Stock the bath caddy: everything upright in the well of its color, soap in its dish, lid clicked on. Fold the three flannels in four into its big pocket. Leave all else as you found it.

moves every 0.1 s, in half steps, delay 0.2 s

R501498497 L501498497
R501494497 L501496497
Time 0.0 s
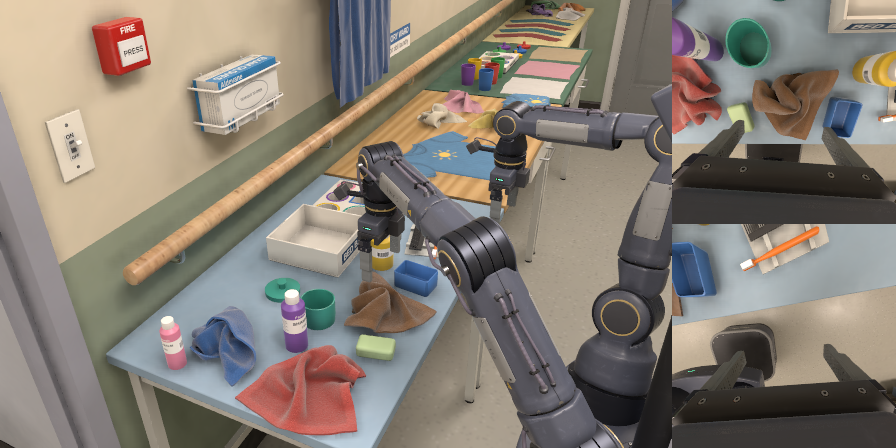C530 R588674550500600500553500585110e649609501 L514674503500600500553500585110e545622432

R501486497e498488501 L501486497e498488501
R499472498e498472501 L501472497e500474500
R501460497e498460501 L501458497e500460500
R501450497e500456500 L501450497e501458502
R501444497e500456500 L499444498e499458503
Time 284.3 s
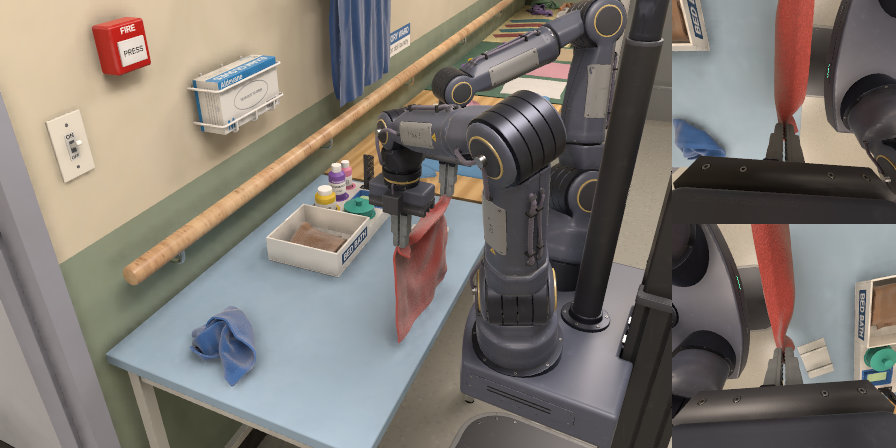C530 R551650533501600500415501553003e621567552 L522653487500600500585500447003e550569419

R471526518 L471524518497500499500
R468524522497500499500 L470524521497500497500e509482576
R464526523496500495500 L468524522498500496500e507486581
R462526524496500495500e443504493 L464522523498502496500e499490582
R460528523498498494500 L462524522496500495500
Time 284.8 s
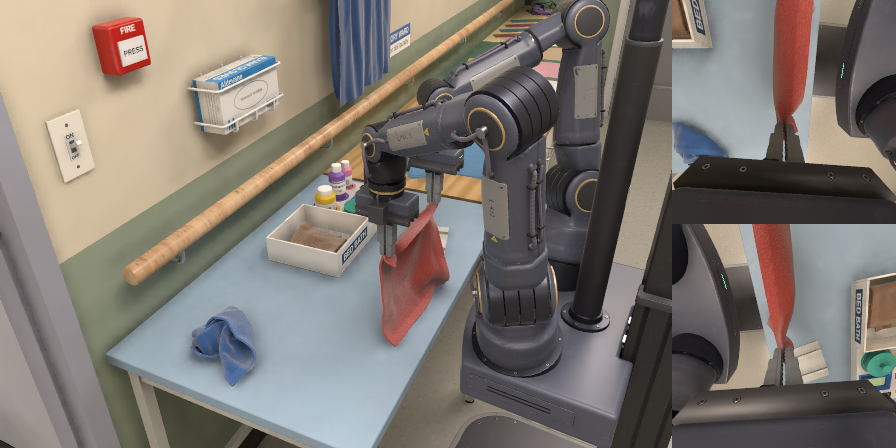C530 R543657538502600499415502553003e611567552 L515660491501600499585498447003e552565436

R462526524498498494500 L463526521495500493500
R464528523495500493500 L466526523497500493500
R464528523495500493500 L466528523498500494500
R466530523496500495500 L467528520498502494500
R467532520498500494500 L467530520498502494500
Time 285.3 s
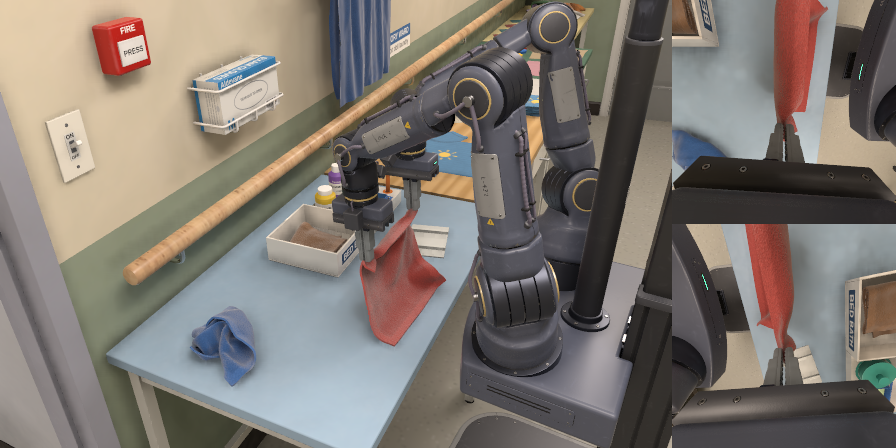C530 R533664544508600495415509553003e596570552 L505667498507600495585491447003e548566456

R467532520498500494500 L469530519498500496500
R467532520 L469530519497500497500
R467532520497500497500 L469530519496500495500
R469532519496498495500 L471530518498500494500
R469534519495500493500 L471530518498500494500
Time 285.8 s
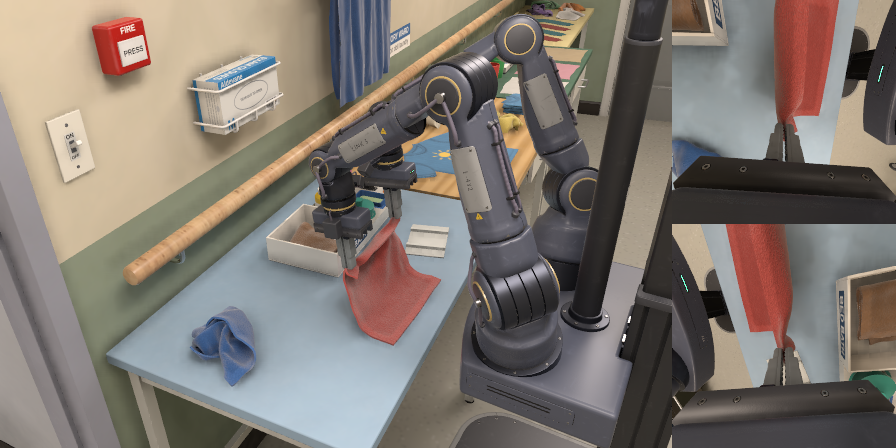C530 R524673550512599493416514552003e583575554 L496675503511599492584486447003e539572470

R473534518496500495500 L473530518496500495500
R475534517498500494500 L475532517496500495500e471534544
R476532516498500494500 L477532514498500494500e471534540
R477534514496500495500 L477530512498500494500
R479532513496500495500 L479530513498500494500
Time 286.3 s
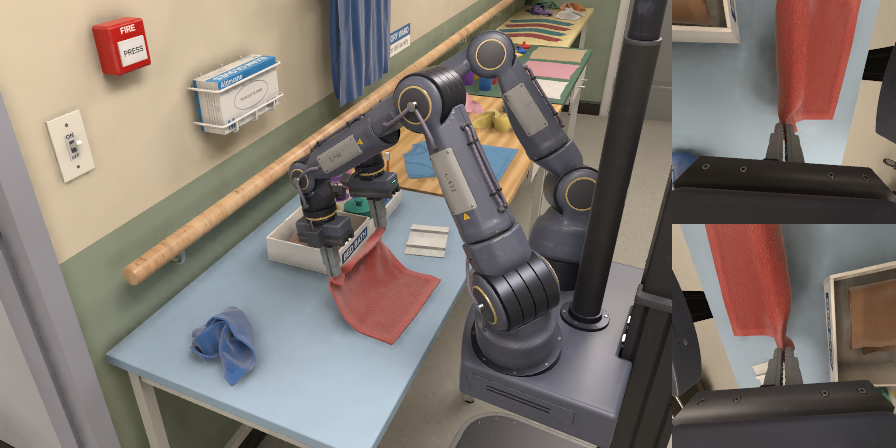C530 R516682555517598490417520552003e571584557 L488683508516598489583480448003e531580480

R481530512498500494500 L481528512496500495500
R485524511498500494500 L485524511
R488520507 L490516508498500496500
R493510505 L494510502
R498504501 L496504502
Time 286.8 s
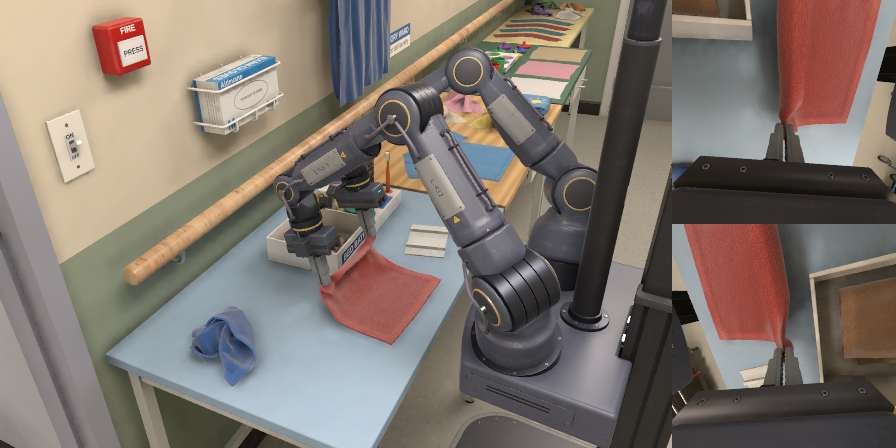C530 R510690558522597487418526551003e563592559 L483691511521597487582475448003e525587486

L500500500
R502500499499500498500
hold
hold
R505496496501500502500 L505496496501500502500
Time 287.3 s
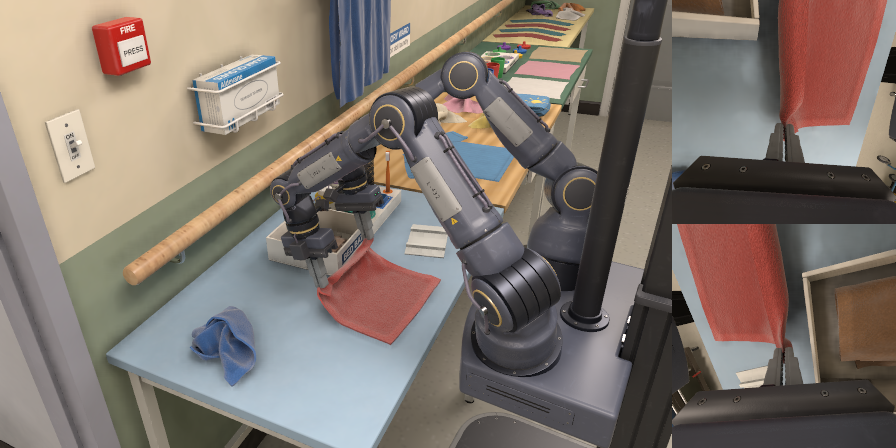C530 R510691559522597487418526551003e563593559 L482692512522597487582475449003e524588487

R510492494502500506500 L508494493502500506500
R514488488506500508500 L513490488506500508500
R519484484507500512500 L517486484507500512500
R524480479509498518500 L522484480509500516500
R528478478510498520500 L523482478512500519500
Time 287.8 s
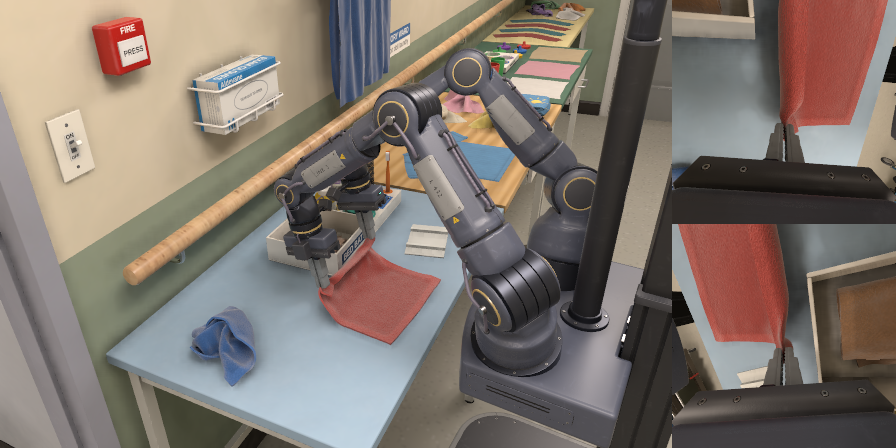C530 R511690557518598489417521552003e567588557 L484691510517598489583480448003e527583483

R531480476512500519500 L527484476513500521500
R533484476512500519500 L527488476512500519500
R535490475511500517500e546464470 L531494476509500518500
R539496473511500515500 L531498476509500516500
R542504472508500514500 L536504477508500514500
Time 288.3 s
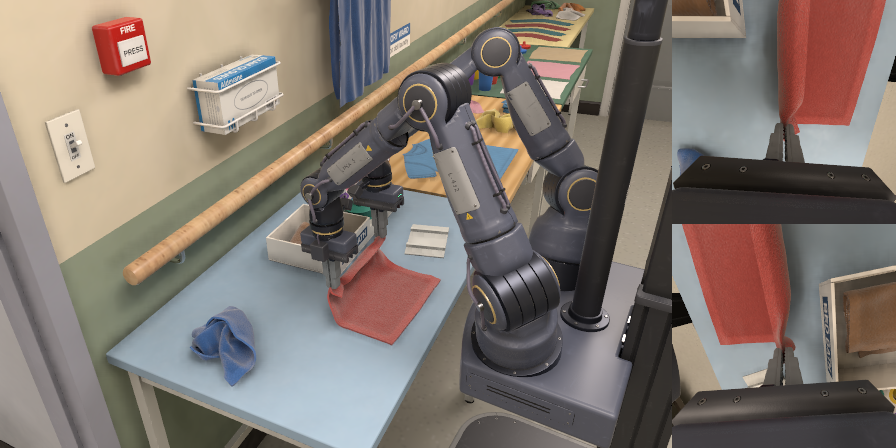C530 R519685551502600499415502552003e580577552 L490687504501600499585498447003e537573472

R543508474508500514500 L536508477507500512500
R542512476507500512500 L537512479507500512500e528486484
R541514474507500512500 L535514479507500512500e526488489
R540520475506500510500 L535518479506500510500e520492492
R538524476506500510500 L532520478506500510500
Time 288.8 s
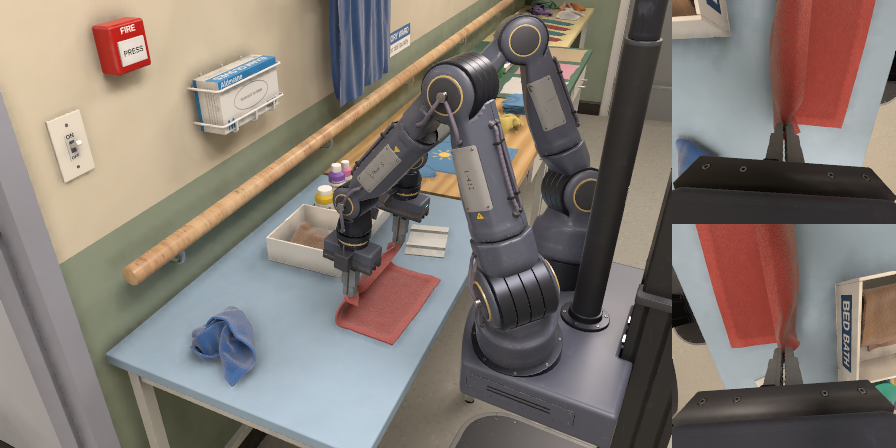C530 R529687544490599506416488552003e588571546 L499689499490599506584512447003e545569466

R535526479506500508500 L531522481506500510500
R533526480506500508500 L529524482506500508500
R531528481506500508500 L527524482503500507500
R528526484505500507500 L525522483502500506500
R524526486 L524522486504500505500
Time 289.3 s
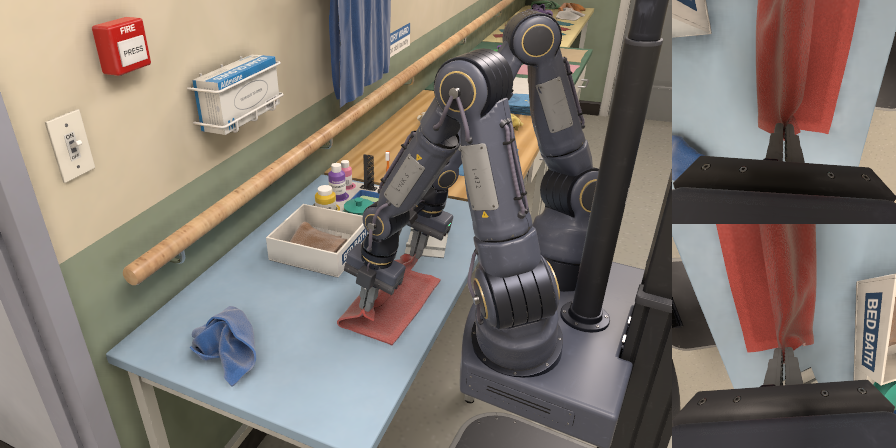C530 R538694539481598511417479552003e589570536 L507696494481598511583522448003e547569466

R523524486503500503500 L521522487
R520522490 L518518491501500502500
R516518491 L514514492501500502500
R512514493 L510512494
R508508494501500502500 L507508495
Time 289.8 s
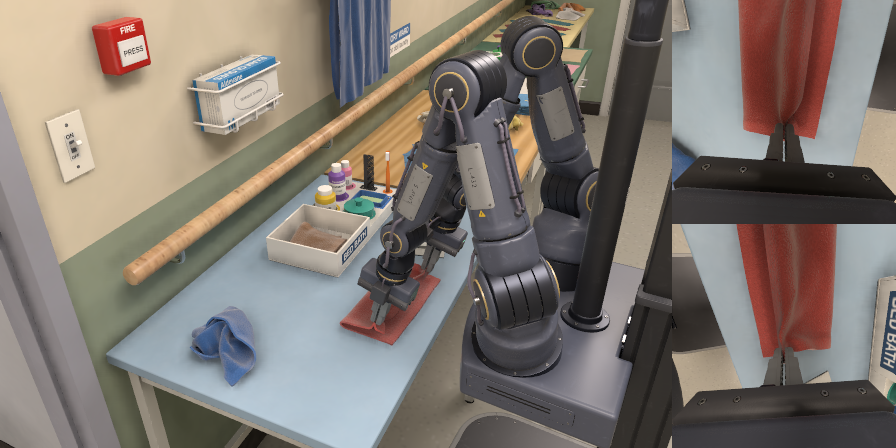C530 R544701535479597513418475551003e585571525 L512701490479597513582525449003e545570469

hold
hold
hold
R502500499 L504498498
R506500500 L506498498
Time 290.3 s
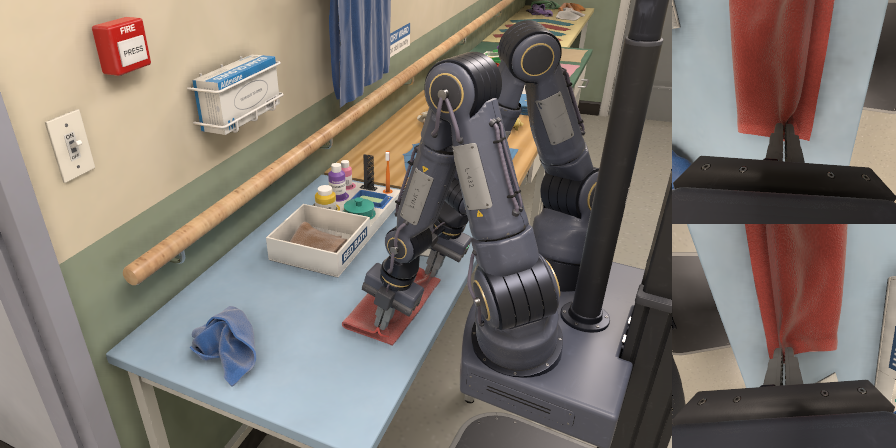C530 R545702535478597513418474551003e584572523 L513703490478597513582525449003e544571470

R508498499 L507498497
R508498499 L507500495
R506498500 L505500496
hold
hold
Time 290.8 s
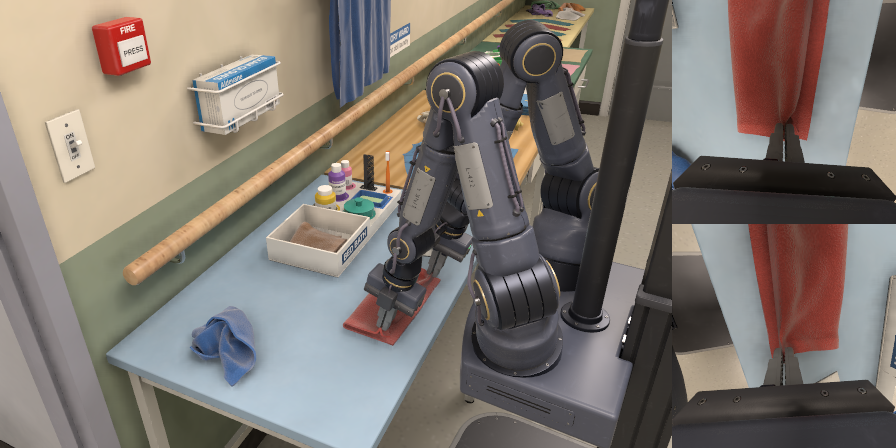C530 R546702534478597513418474551003e584572522 L514703489478597513582525449003e545570470

hold
R502500499500500500509
hold
R502500499500500500510 L502498499500500500510
R502498499500500500506 L502498499500500500506
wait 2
